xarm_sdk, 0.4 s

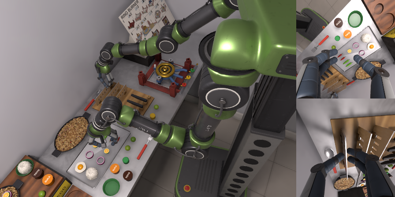R 717 -127 921, -12 29 -95, -98 14 16, 6, tips 0 -12 145, 12 11 147, -12 11 146. L 502 284 1073, 0 0 -100, 84 55 0, 39, tips 0 28 145, 12 -28 146, -12 -27 147. Base. Camera 102 650 2011, 25 -54 -80, -95 -31 -9
right.set_servo_cartesian([716.5, -126.7, 921.1, 170.2, 15.4, -101.0])
right.set_gripper_position(42)
right.move_thumb(0.0, -12.1, 145.3)
right.move_index(11.5, 11.2, 146.8)
right.move_middle(-11.5, 11.2, 146.5)
left.set_servo_cartesian([502.5, 283.9, 1072.9, 179.8, 0.0, 123.2])
left.set_gripper_position(261)
left.move_thumb(0.0, 28.4, 145.1)
left.move_index(11.5, -27.5, 146.5)
left.move_middle(-11.5, -27.5, 147.0)
base.move(0.0, 0.0, 0.0)

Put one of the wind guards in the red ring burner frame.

right.set_servo_cartesian([716.2, -127.0, 920.3, 170.3, 15.4, -101.0])
right.set_gripper_position(0)
right.move_thumb(0.0, -4.0, 143.5)
right.move_index(11.5, 3.3, 145.4)
right.move_middle(-11.5, 3.8, 145.2)
left.set_servo_cartesian([502.5, 284.0, 1072.9, 179.9, 0.0, 123.2])
left.move_thumb(0.0, 28.3, 145.1)
left.move_middle(-11.5, -27.5, 147.1)
base.move(-0.2, 0.0, 0.0)
